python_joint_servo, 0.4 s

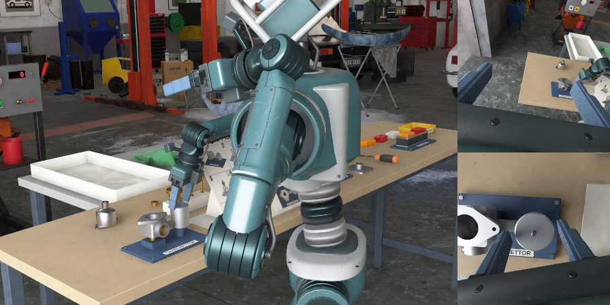R joints 58 59 -76 127 -129 87 82, 400 -233 111, 29 -8 -95, -25 -97 1, 64. L joints 9 66 93 143 -50 99 28, 188 294 512, 84 -46 -29, -49 -87 -7, 110. Torso joints 487. Base. Camera -119 1342 659, 22 -94 -24, -97 -22 -2
right.servo_j([1.015, 1.025, -1.326, 2.220, -2.243, 1.514, 1.424])
right.gripper.move(0.064)
left.servo_j([0.164, 1.159, 1.620, 2.503, -0.870, 1.735, 0.485])
left.gripper.move(0.110)
torso.move(0.487)
base.move(0.000, 0.000, 0.000)

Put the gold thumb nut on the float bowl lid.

right.servo_j([1.146, 1.069, -1.215, 2.265, -2.050, 1.602, 1.278])
right.gripper.move(0.039)
